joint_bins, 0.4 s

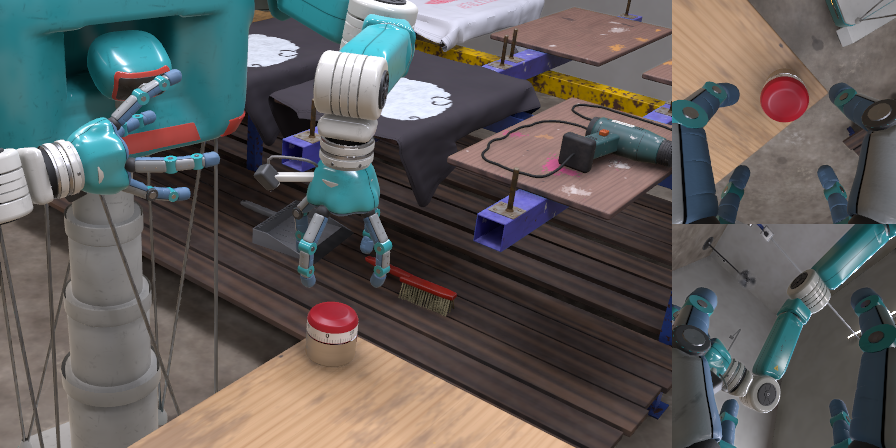R joints 34 53 -32 115 142 -39 -71, 398 -86 255, 1 100 7, 0 -7 100, 126, tips 0 -72 123, 72 0 123, 0 72 123, -72 0 123. L joints 88 17 -66 53 -97 94 -114, 557 38 133, 1 1 -100, -97 -23 -1, 95, tips 0 54 123, 54 0 123, 0 -54 124, -54 0 123. Torso joints 467. Camera 1265 -572 654, -68 58 -45, 62 78 7

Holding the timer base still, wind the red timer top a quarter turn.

done
